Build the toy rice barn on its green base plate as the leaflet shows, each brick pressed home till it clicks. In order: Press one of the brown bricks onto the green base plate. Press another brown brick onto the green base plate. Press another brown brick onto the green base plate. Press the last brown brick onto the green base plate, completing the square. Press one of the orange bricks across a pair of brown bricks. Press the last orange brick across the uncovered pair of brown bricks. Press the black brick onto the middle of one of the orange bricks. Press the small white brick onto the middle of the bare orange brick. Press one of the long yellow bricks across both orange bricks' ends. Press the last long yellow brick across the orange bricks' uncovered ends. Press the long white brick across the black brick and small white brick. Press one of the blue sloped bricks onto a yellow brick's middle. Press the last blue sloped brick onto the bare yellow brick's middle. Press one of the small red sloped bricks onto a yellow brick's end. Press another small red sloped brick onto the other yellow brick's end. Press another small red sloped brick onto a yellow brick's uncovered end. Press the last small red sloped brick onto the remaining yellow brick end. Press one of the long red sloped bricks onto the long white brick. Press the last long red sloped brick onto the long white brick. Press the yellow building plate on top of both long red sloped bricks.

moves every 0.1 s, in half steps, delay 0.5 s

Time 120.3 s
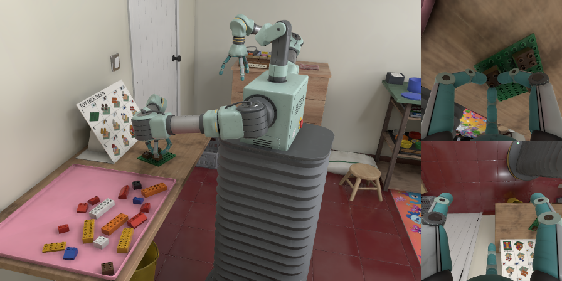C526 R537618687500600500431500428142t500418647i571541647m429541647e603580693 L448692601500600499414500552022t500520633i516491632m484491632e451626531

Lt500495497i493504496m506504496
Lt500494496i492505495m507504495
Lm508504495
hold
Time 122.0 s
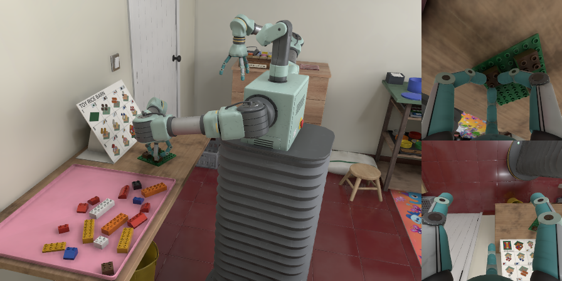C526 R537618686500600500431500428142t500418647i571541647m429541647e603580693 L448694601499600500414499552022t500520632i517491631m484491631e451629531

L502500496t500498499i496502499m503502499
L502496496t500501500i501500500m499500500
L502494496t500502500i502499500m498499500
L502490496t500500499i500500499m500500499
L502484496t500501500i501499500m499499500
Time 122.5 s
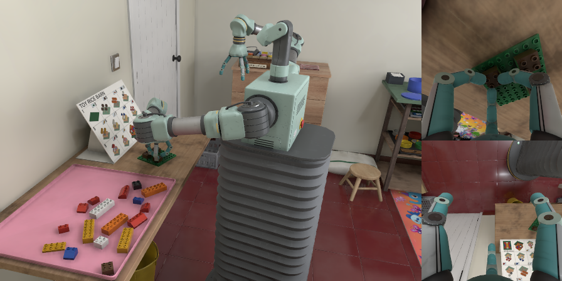C526 R537618686500600500431500428142t500418647i571541647m429541647e603580693 L448695601499600500414499552023t500520632i517490631m484491630e452629531

L503476490t500503500i503498501m497498501
L501466474502504499500
L499458450502506499500t500503501m496498502
L496456412500510500500i502499501
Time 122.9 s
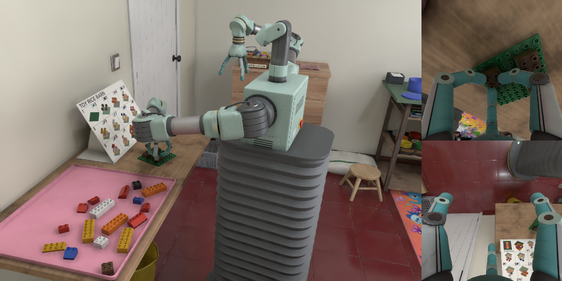C526 R536618687500600500431500428142t500418647i571541647m429541647e603580693 L448694601500600499414500552024t500521632i517490631m483491631e451628531

L494456381500514500500
L493466354500516500500
L494478341500518500500
L494490335500518500500
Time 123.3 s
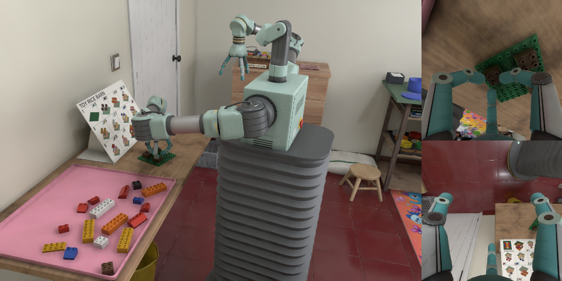C526 R537618687500600500431500428142t500418647i571541647m429541647e603580693 L448691600500600500415500552029t500524632i519489631m481489631e451626529

L493496336499520498500
L493498336499520498500
L492498335499520498500
L493498334500518500500
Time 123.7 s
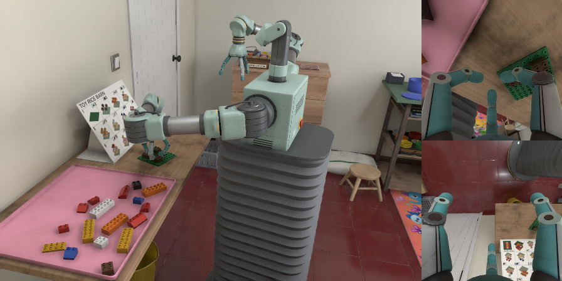C526 R537618687500600500431500428142t500418647i571541647m429541647e603580693 L446684582499600500419499558033t500525633i521488632m479488632e448621512

L493498334500518500500
L493498334500518500500
L493498334500520500500
L494498335500520500500
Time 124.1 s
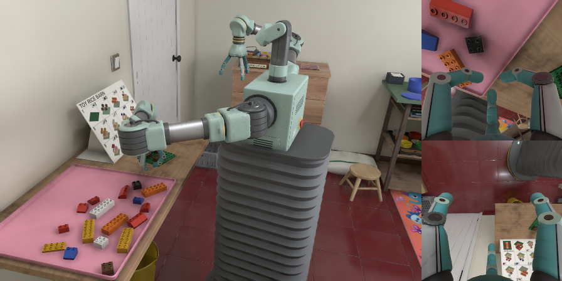C526 R537618686500600500431500428142t500418647i571541647m429541647e603581693 L444683555500600500426500567033t500525633i521488632m479488632e451618485

L493498336498520501500
L493498336497520500500
L493498336497520500500
L493498336500520500500
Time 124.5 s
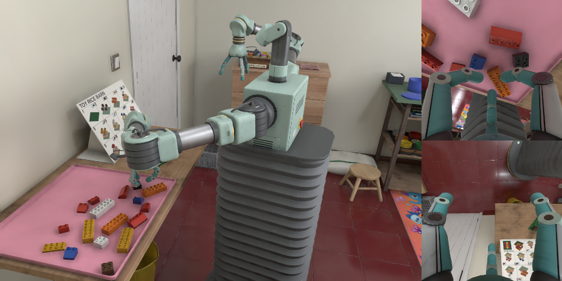C526 R537618686500600500431500428142t500418647i571541647m429541647e603581693 L442683527500600500434499575033t500525633i521488632m479488632e463615459

L493496336500520500500
L494496335500520500500
L493496336498520501500
L494498341498518501500
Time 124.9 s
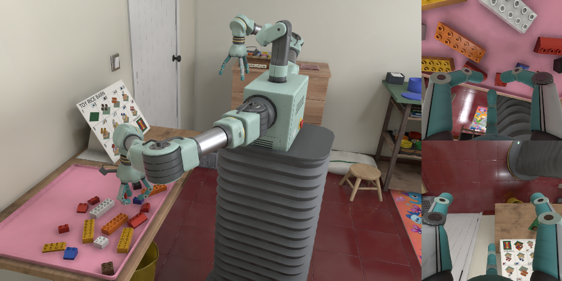C526 R537618686500600500431500428142t500418647i571541647m429541647e603580693 L440683499500600500443499582033t500525633i521488632m479488632e479613441

L494500351498518501500
L497504374498516501500
L497508401498512501500
L500514437500508500500
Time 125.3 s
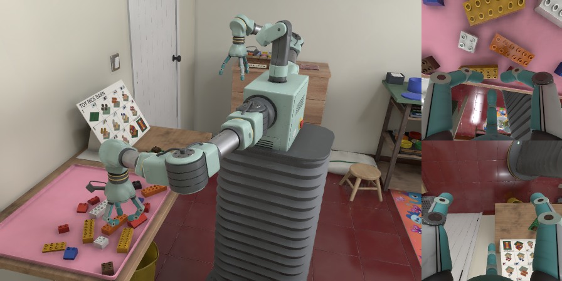C526 R537618686500600500431500428142t500418647i571541647m429541647e603580693 L438683471500600501453499588033t500525633i521488632m479488632e495612430

L500516464
L502514486
hold
L501502502498500501500
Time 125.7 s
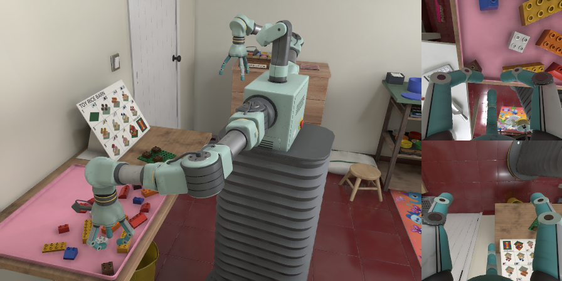C526 R537618686500600500431500428142t500418647i571541647m429541647e603580693 L436684445500600501462499593033t500525633i521488632m479488632e503611426

L501498502
hold
hold
hold
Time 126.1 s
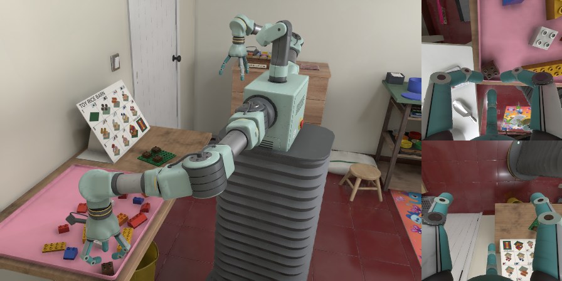C526 R536618686500600500431500428142t500418647i571541647m429541647e603580693 L436687436500600501465499594033t500525633i521488632m479488632e504611426

hold
hold
hold
hold
hold
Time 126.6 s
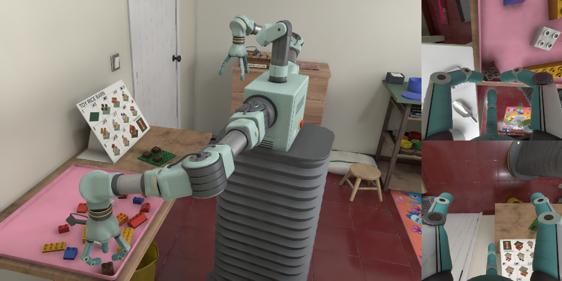C526 R537618686500600500431500428142t500418647i571541647m429541647e603580693 L436687436500600500465500594033t500525633i521488632m479488632e503611426

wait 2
L503504500
L505516496500502500500
L505528494
L505534494
L504530495
L503522498
L502512499t500494500i496502500m504502500
hold
Lt500494500i496502500m504502500
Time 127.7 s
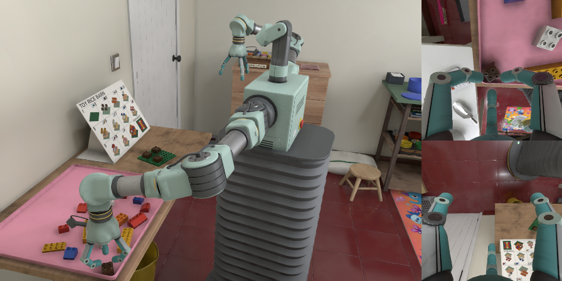C526 R537618686500600500431500428142t500418647i571541647m429541647e603580693 L436690436500600500466500594033t500525633i521488632m479488632e503611426

Lt500496500i496502500m504502500
Lt500502500i496502500m504502500
L503498500t500501500i500501500m501500500
Lt500499498i497502498m503502498
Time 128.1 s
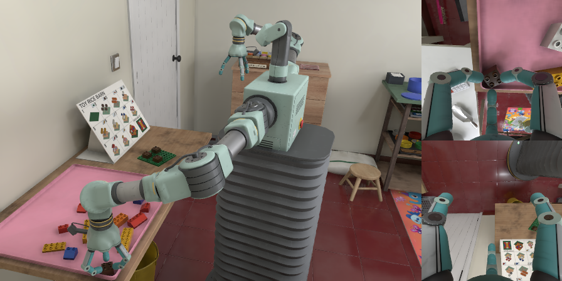C526 R536618686500600500431500428142t500418647i571541647m429541647e603580693 L436694435500600500466500594032t500524633i521488632m479488633e502612426

Lt500497498i495502497m505502497
Lt500496498i495503497m505503497
hold
hold
Li495503497m505503497
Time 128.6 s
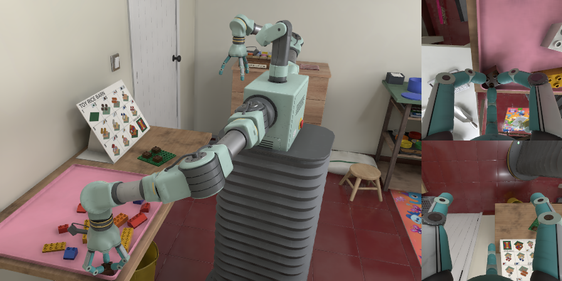C526 R537618686500600500431500428142t500418647i571541647m429541647e603580693 L436694435500600500466500594024t500520633i517490633m483490633e502612426

Lt500496498i494503497m506503497
Lt500495497i493504496m507504496
hold
Lt500494497i492505495m508505495
L503494500
L502486503
L504474512
L505460529500498500500
L507452555500494500500
L510448588500490500500
L512452614500488500500
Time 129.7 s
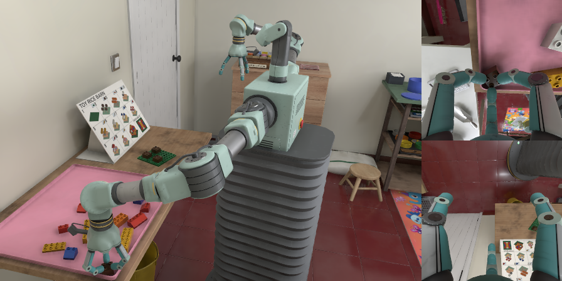C526 R537618686500600500431500428142t500418647i571541647m429541647e603580693 L436694435500600500466500594022t500519633i517491632m483491632e502612426

L514462633500486500500
L514476640500486500500
L514488643500486500500
L516494642500486500500
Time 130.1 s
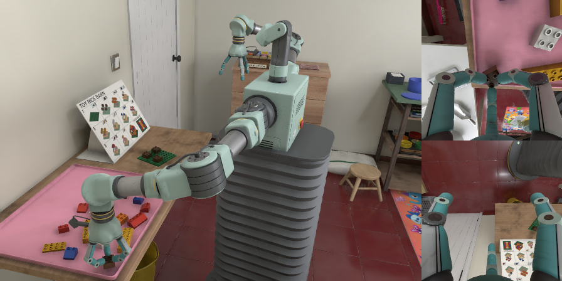C526 R537618686500600500431501428142t500418647i571541647m429541647e603580693 L437689439500600500465500594022t500519633i517491632m483491632e503611426

L514496643500484500500
L516498642502484499500
L516498642502484499500
L516498642502484499500
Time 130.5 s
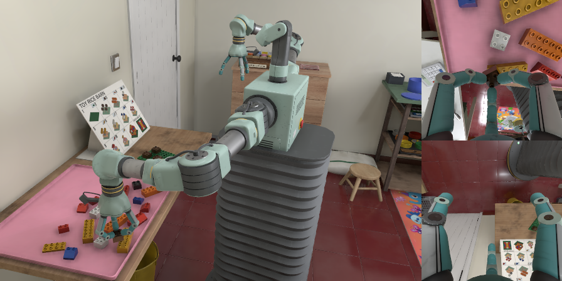C526 R537618686500600500431500428142t500418647i571541647m429541647e603580693 L439683460500600500458500591022t500519633i517491632m483491632e500611427

L516498642500484500500
L516498642501484502500
L516498642501484502500
L516498642501486502500
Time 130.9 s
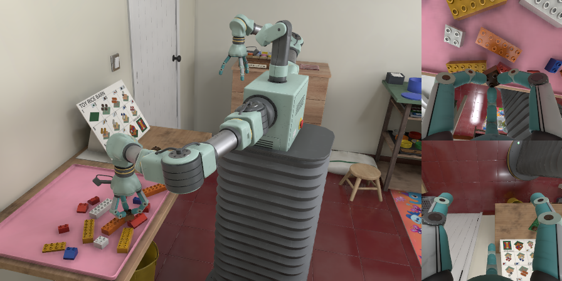C526 R537618686500600500431501428142t500418647i571541647m429541647e603580693 L441682485500600499450500587022t500519633i517491632m483491632e489613434

L516498642500486500500
L516496642502486499500
L516496642502484499500
L514496640502484499500
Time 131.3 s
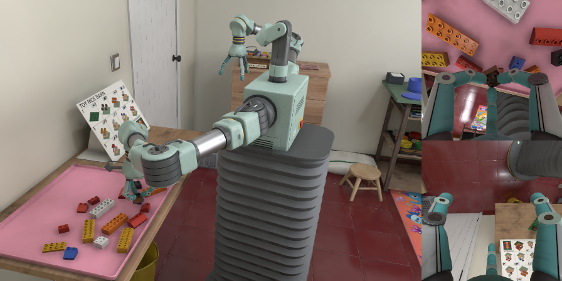C526 R537618686500600500431500428142t500418647i571541647m429541647e603580693 L444682509500600499442500582022t500519633i517491632m483491632e474617446

L514498640500484500500
L514498640500484500500
L516498642501486502500
L514498640501486502500
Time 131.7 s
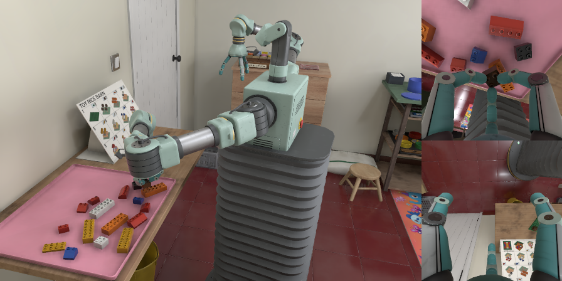C526 R537618686500600500431500428142t500418647i571541647m429541647e603580693 L447683533500600499436500576022t500519633i517491632m483491632e460622464

L514498640501486502500
L516498639501484502500
L516498639501484502500
L514496636501486502500
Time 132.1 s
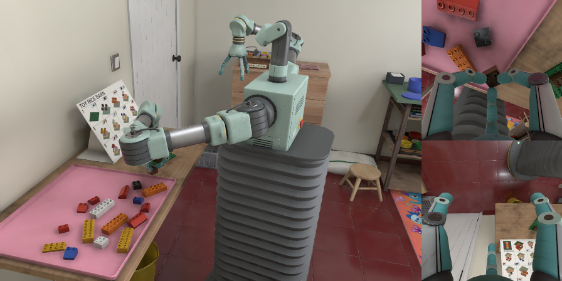C526 R537618687500600500431500428142t500418647i571541647m429541647e603580693 L450682558500600499429501570022t500519633i517491632m483491632e451625488

L513496631502486499500
L512500617502488499500
L512506594503490500500t500493495i492504495m508504495
L508512567501492502500
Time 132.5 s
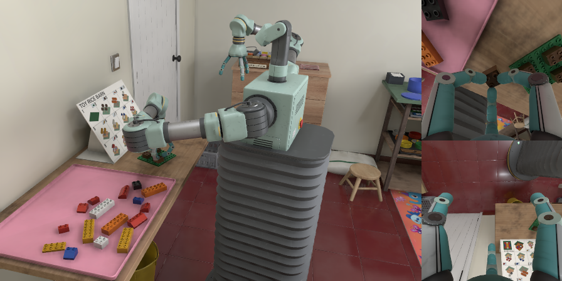C526 R537618687500600500431500428142t500418647i571541647m429541647e603581693 L452683582500600499423500564022t500519633i517491632m483491632e449626512

L506516538
L503516518
hold
L502504499
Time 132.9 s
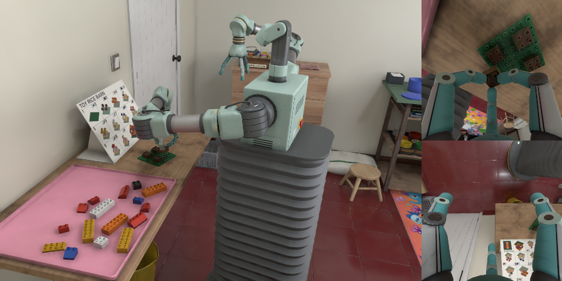C526 R537618687500600500431500428142t500418647i571541647m429541647e603580693 L455683605500600499418501557022t500519633i517491632m483491632e452626535

L500500497
hold
hold
hold
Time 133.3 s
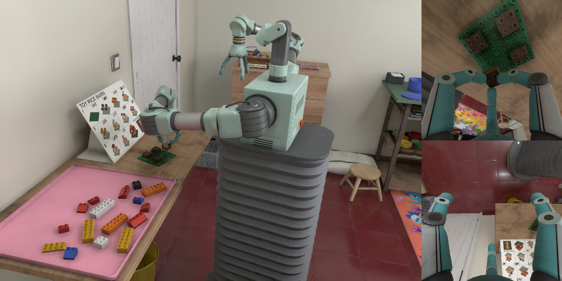C526 R537618687500600500431500428142t500418647i571541647m429541647e603580693 L456685615500600499416500554022t500519632i517491632m483490632e455627544

hold
L502504496t500494497
L501516494
L500526493
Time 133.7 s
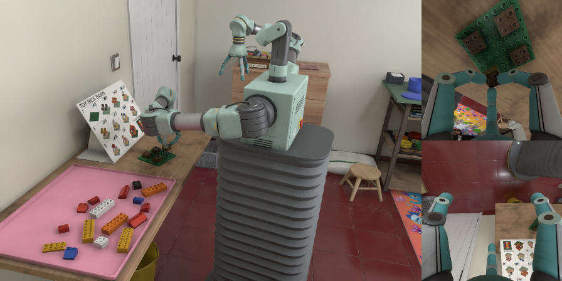C526 R537618687500600500431500428142t500418647i571541647m429541647e603580693 L456686615500600500416500554022t500519632i517491632m483490632e456628544

L500530493
L501526494
L502518496
L502512499
L502508499
L502506499
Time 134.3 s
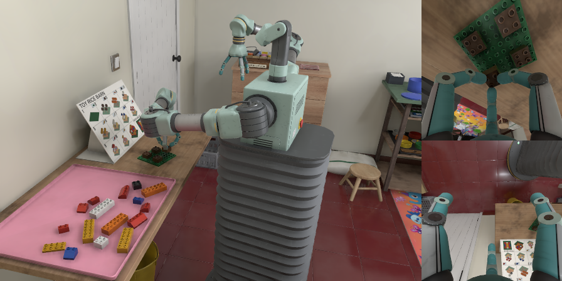C526 R537618687500600500431500428142t500418647i571541647m429541647e603580693 L456689614500600500416500554022t500519633i517491632m483491632e456629544

hold
hold
hold
hold
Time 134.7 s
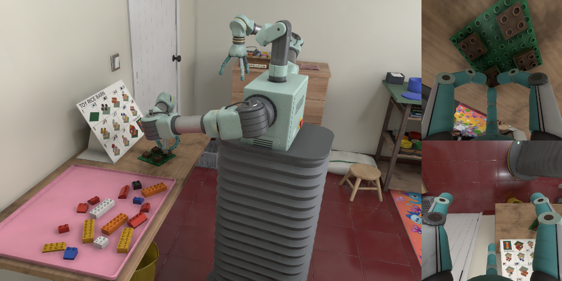C526 R537618687500600500431500428142t500418647i571541647m429541647e603580693 L456693614500600500416500554022t500519633i517491632m483491632e456632544

hold
L502506496t500491495i488507493m512507493
L502510496t500491494i487507492m513507492
L502516496
L500522497
L500524497
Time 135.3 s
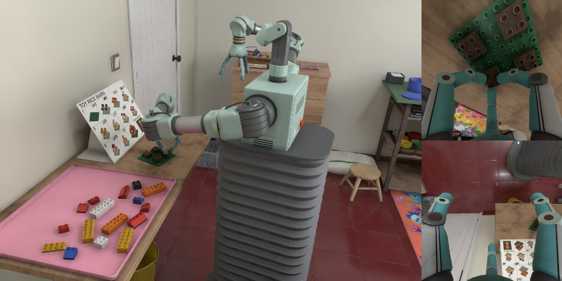C526 R537618687500600500431500428142t500418647i571541647m429541647e603580693 L456693614500600500416500554022t500519633i517491632m483490632e457632544

L502524496
L502528496500500500500
hold
L502528496
hold
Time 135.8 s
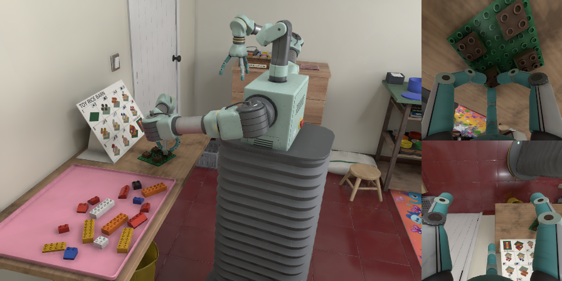C526 R537618687500600500431500428142t500418647i571541647m429541647e603580693 L456694614500600500416500554022t500519632i517490632m483490632e457633544

hold
L502516496
L502508496t500493497i490505496m510506496
L502500496t500497499i496502499m504502499
